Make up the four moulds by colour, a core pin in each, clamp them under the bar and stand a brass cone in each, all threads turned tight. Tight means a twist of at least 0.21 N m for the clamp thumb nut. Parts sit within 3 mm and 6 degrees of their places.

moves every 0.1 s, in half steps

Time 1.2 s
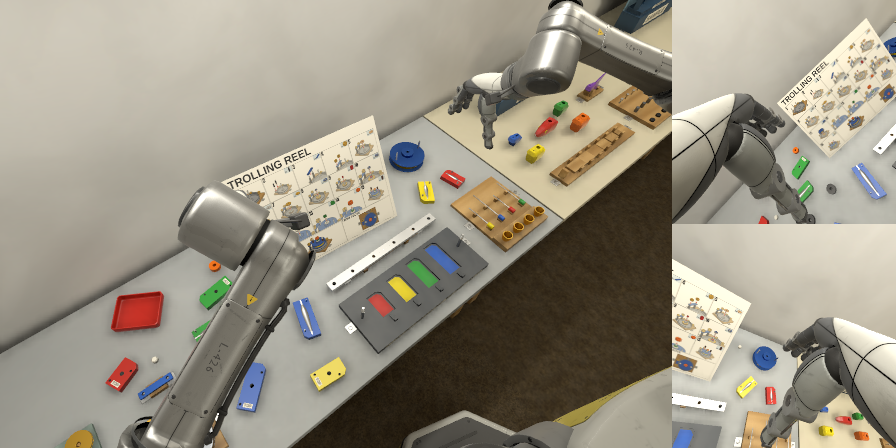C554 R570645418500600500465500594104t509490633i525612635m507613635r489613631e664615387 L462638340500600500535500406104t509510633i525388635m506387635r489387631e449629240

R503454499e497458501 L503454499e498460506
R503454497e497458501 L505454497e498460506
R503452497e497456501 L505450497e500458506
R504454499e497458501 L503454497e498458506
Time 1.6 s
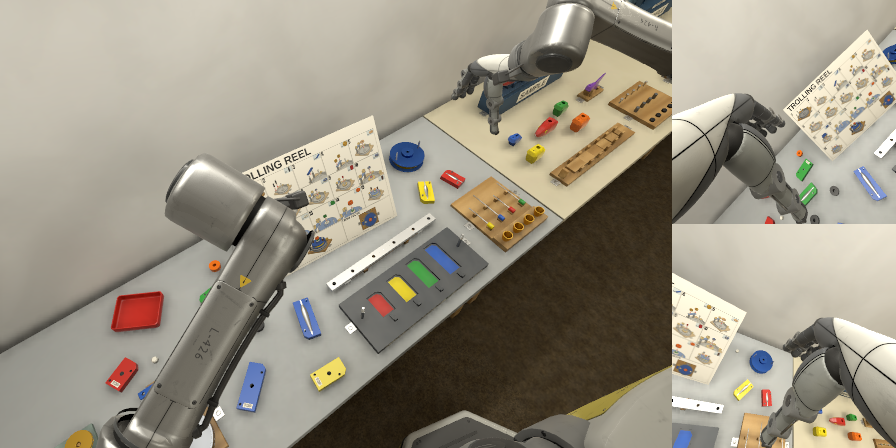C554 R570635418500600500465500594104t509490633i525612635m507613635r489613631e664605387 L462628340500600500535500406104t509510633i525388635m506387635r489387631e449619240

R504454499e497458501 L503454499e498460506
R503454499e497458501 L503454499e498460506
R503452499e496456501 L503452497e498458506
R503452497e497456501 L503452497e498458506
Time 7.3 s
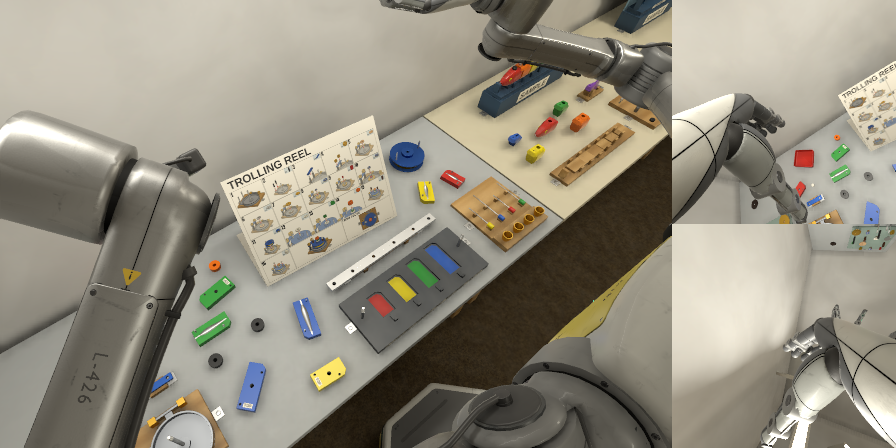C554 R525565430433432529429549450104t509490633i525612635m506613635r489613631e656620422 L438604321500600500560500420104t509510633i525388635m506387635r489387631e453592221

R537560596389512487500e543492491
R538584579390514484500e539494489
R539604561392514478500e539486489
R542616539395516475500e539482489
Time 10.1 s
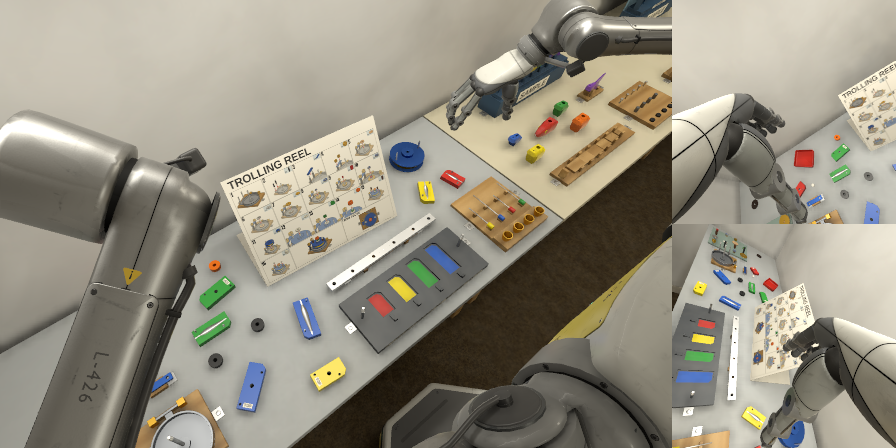C554 R578648425500600500401500487104t509490633i525612635m506613635r489613631e688597410 L438603322500600500560500420104t509510633i525388635m506387635r489387631e453593221

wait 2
Rr500493501
Rr499465497
Ri501500500r499436471
Rr500444448
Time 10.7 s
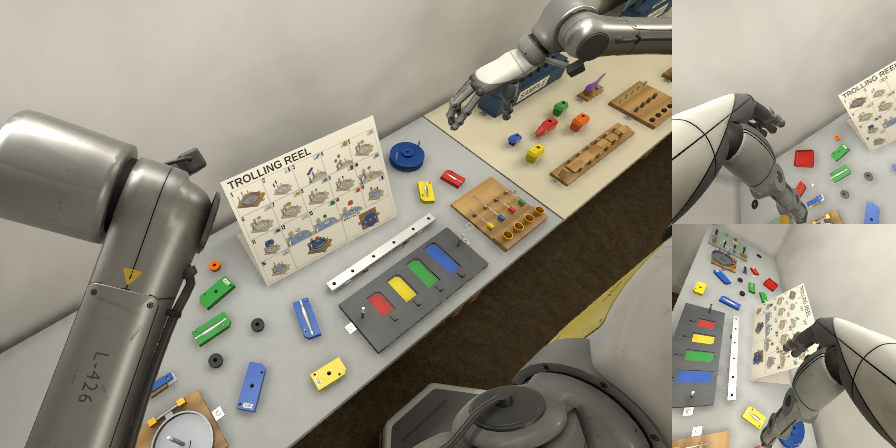C554 R578648425500600500401500487104t509490633i525612635m506613635r489572625e688597410 L438603322500600500560500420104t509510633i525388635m506387635r489387631e453593221

Rr500471447
Rr501494473
Rr501499493
Rr501500496
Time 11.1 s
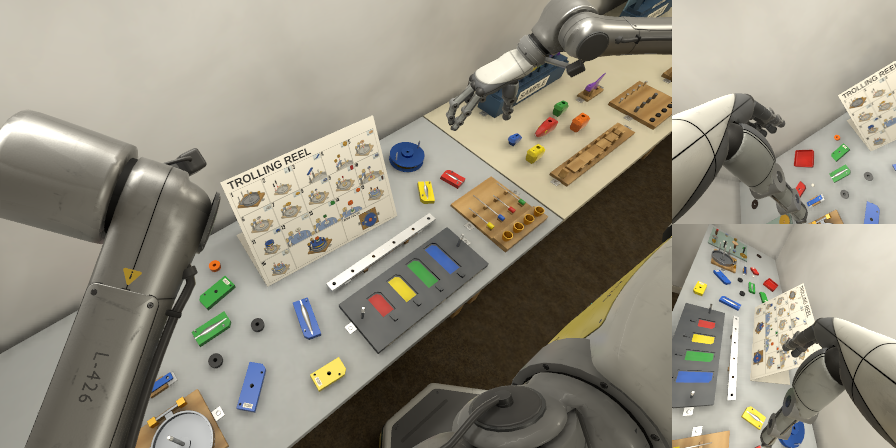C554 R578648425500600500401500487104t509490633i526612635m506613635r489543575e688597410 L438603322500600500560500420104t509510633i525388635m506387635r489387631e453593221

hold
Lr500507501
Lr499535497
Li501500500r500565471
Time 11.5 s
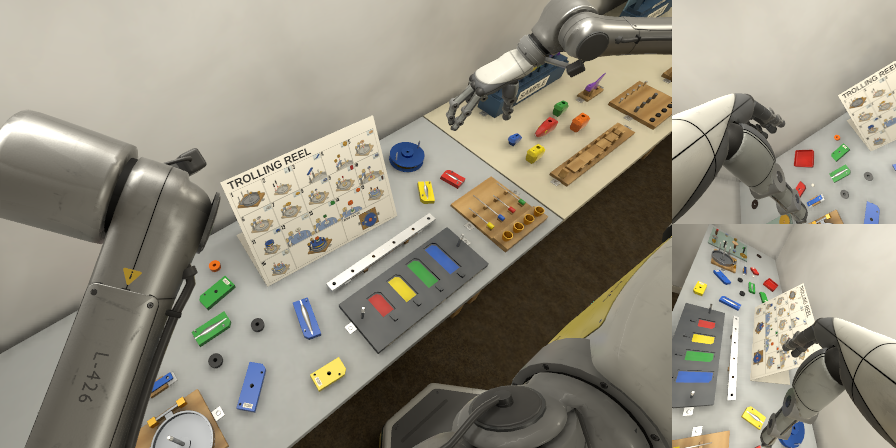C554 R578648425500600500401500487104t509490633i526612635m506613635r490543571e688597410 L438603322500600500560500420104t509510633i525388635m506387635r488400632e453593221

Lr501556448
Lr503528447
Lr501506474
Lr500501493
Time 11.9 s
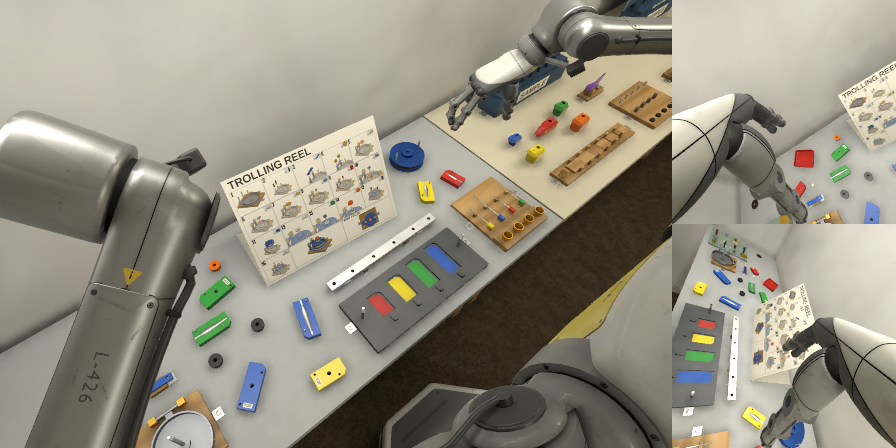C554 R578648425500600500401500487104t509490633i526612635m506613635r490543571e688597410 L438603322500600500560500420104t509510633i526388635m506387635r489456575e453593221

Lr500500496
R503506503t501505501i500496501m500497500 L501506498t501495501i500504501m500503500
R505518510500494500500t501508501i500493501m500493500 L499524502t501492501i500507501m500507500
R508538521500486500500t502510500i500491500m500491500 L495550509t502490500i500510500m500510500
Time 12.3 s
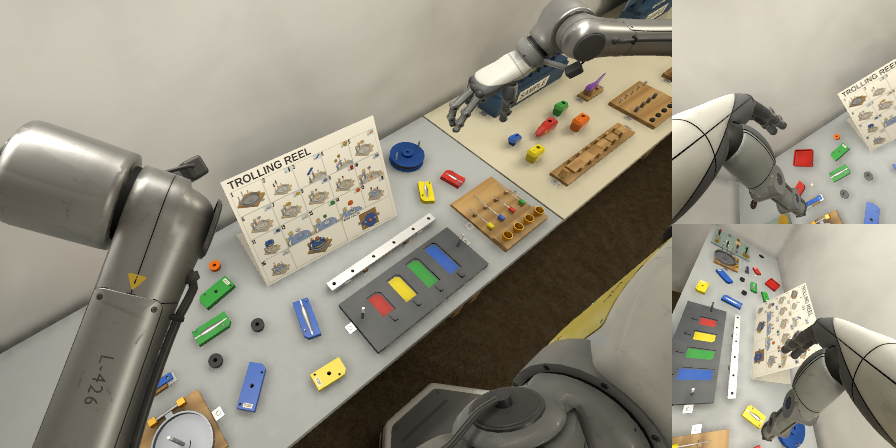C554 R579650427500600500401500484094t510497634i526606636m506608635r490543571e688598410 L438607322500600500560500420094t510503634i526394636m506393635r489456572e453594221

R512564535500480500500t502510500i500490500m500490500 L489582515t502490500i500510500m500510500
R514584549500474500500t502510500i500490499m500490500 L486608519t502490500i500510500m500510500
R516594554500470500500t502510500i500490500m500489500 L485618520t502490500i500510500m500510500
R518596556503468499500t502510500i500490500m500489500 L485620520t502490500i500510500m500511500
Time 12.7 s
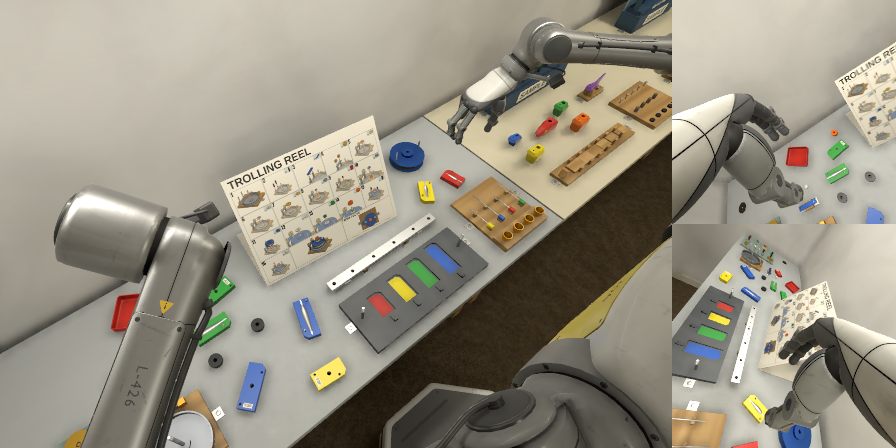C554 R581669437500600499407500464068t512509634i526593636m506594635r490543571e684609413 L434631327501600500560499420068t512491634i526407636m506406635r489456572e452605221

R518596554503468499500t502510500i500490500m500489500e455560517 L485620520t502490500i500510500m500511500
R516596554502468501500t501504500i500495500m500495500e448558517 L486620519t500498500i500500499m500501500
R516596554502468501500t500503500i500496500m500495500 L486620519t500494500i500502500m500503500r500500498
R518596556503468499500t500499500i500499500m500499500 L485622520t500501500i500503500m500503500r500501500
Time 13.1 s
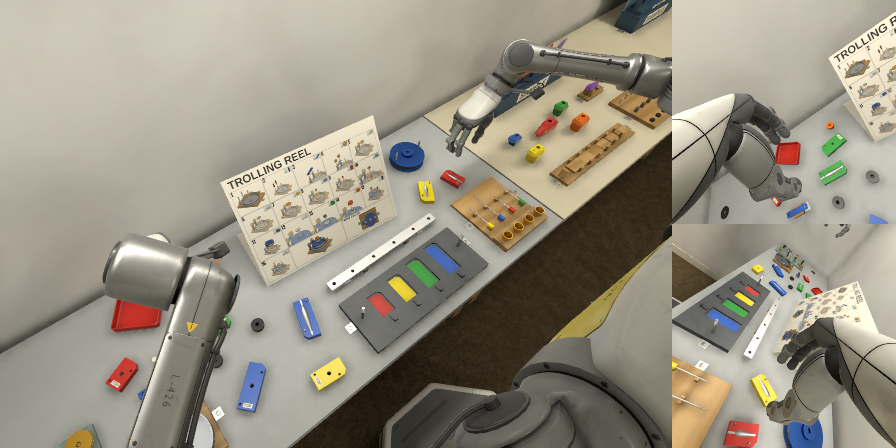C554 R585691450499600499418499443053t513516634i526585636m506585635r490543571e674622416 L431657331501600500560499420055t513483634i526412636m506412635r489456570e453621223

R518596556503468499500t500505500i500496500m500497500r500500499 L484620522i500501500m500501500r500500501
R515594551503470499500t500501500i500499500r499500500 L484620522t500495500i500503500m500503500r500499500
R512590542503476499500t500503500i500498500m500498500 L485620520t500499500i500501500m501501500r500499500
R510584528503482499500t500499500i500501500r500500501 L485620520t500499500
